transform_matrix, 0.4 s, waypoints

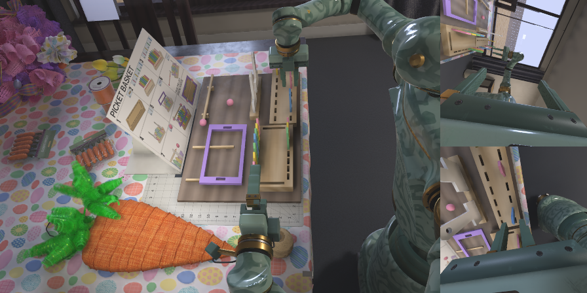R 430 -346 152, 0 0 -100, -100 0 0, 24. L 484 159 304, 0 -100 0, 1 0 100, 110. Base. Camera 390 654 1011, 20 -64 -74, -98 -11 -16
right matrix: -0.003 -1.000 -0.001 0.430 -1.000 0.003 -0.004 -0.346 0.004 0.001 -1.000 0.152; gripper: 0.024
left matrix: 1.000 0.013 -0.004 0.484 -0.004 -0.002 -1.000 0.159 -0.013 1.000 -0.002 0.304; gripper: 0.110
base: 0.000 0.000 0.000

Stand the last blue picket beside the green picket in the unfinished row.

right matrix: -0.004 -1.000 -0.001 0.432 -1.000 0.004 -0.005 -0.343 0.005 0.001 -1.000 0.084
left matrix: 1.000 0.013 -0.004 0.484 -0.004 -0.001 -1.000 0.160 -0.013 1.000 -0.001 0.304
